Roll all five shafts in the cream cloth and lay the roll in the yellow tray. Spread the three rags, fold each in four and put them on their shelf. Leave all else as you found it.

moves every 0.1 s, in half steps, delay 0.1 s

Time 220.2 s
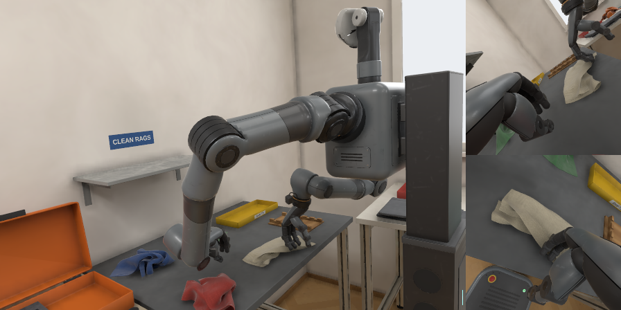C508 R548614505523592469445539574060t517509623i527585624m506585624r484584621e627578548 L480612494521588543461548421019t516471623i525435624m506435624r486434621e490516409

R521508479e510500498
R510506488
R504502496
hold
hold
R500482504502500502500
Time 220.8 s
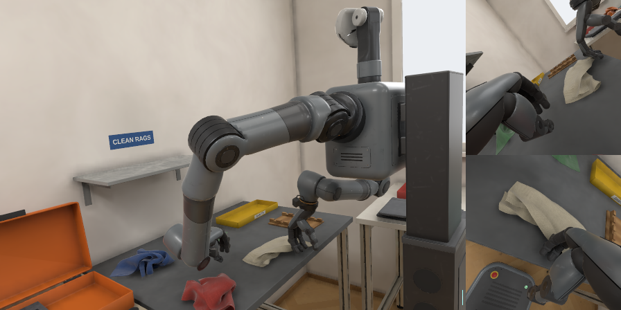C508 R551615502523592469445539574060t517509623i527585624m506585624r484584621e628578548 L480612494521588543461548421019t516471623i525435624m506435624r486434621e490516409

R500466510506500504500
R503466520512498509500
R509478528517498513500t500505500i500496500m500497500r500497500
R513488533519498515500t500507500i499494500m500495500r500495500
R513494535519496515500i499494500
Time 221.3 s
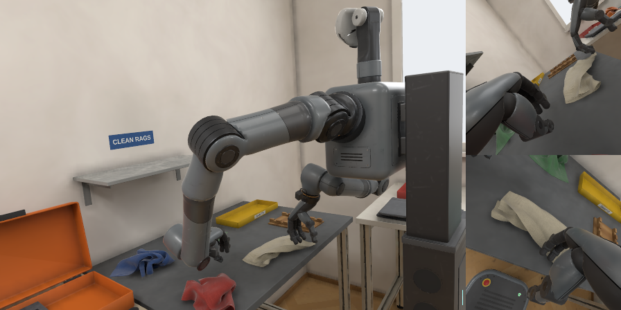C508 R552609508515597481441524577053t517512623i527581624m506583624r484582621e630576552 L480612494521588543461548421019t516471623i525435624m506435624r486434621e490516409

R513498535519496515500t500504500i500496500m500495500r500495499
R511498534519496515500i500499500m500499500e516482537
R510498536519498515500t500510499i500495500m500498500r500498500e516480537
R512500537519498515500t500501500i500499500m500499500
R515506533519496515500t500508499i500495500m500496500
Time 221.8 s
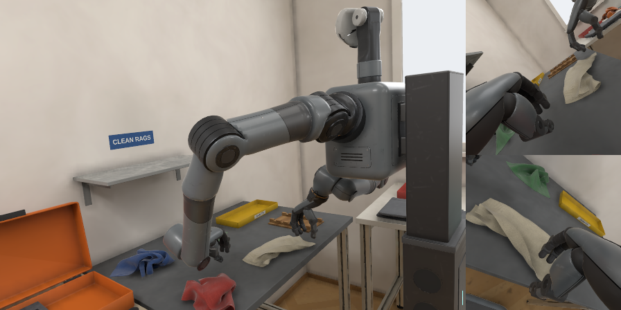C508 R554608518502600497437504578041t517520623i526576624m506579624r485577621e635571562 L480612494521588543461548421019t516471623i525435624m506435624r486434621e490516409

R515512531517498515500t500496500i500501500m500499500
R513516527513500513500
R509516520512500509500
R506510510506500504500
R502504502502500502500
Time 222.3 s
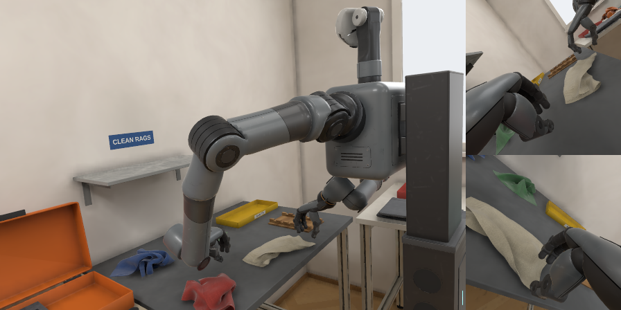C508 R557612525491599511437486576043t517517623i526576624m506577624r485577621e640568566 L480612494521588543461548421019t516471623i525435624m506435624r486434621e490516409

hold
hold
R498506500496500496500t500502500i500498500m500498500r500497500
R496512500492500494500t500505500i500496500m500496500r500495500
R496514500492500494500m500496500r500495500
